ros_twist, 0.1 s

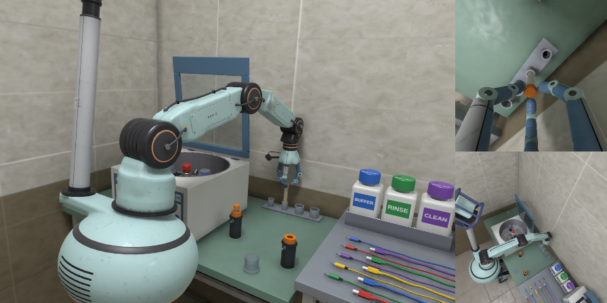R 654 -106 840, 1 0 -100, 98 18 1, 28, tips 0 -22 146, 20 12 146, -19 11 146. Base. Camera -601 -596 1296, 82 52 -24, 54 -84 4

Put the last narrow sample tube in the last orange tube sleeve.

twist: {linear: {x: 0.000, y: 0.000, z: 0.000}, angular: {x: 0.00, y: 0.00, z: 0.00}}
gripper: {position: 0.020}
thumb: {thumb_x: 0.000, thumb_y: 0.013, thumb_z: 0.000}
index: {index_x: -0.010, index_y: -0.005, index_z: 0.000}
middle: {middle_x: 0.012, middle_y: -0.011, middle_z: 0.000}
cmd_vel: {linear: {x: 0.000, y: 0.000}, angular: {z: 0.00}}
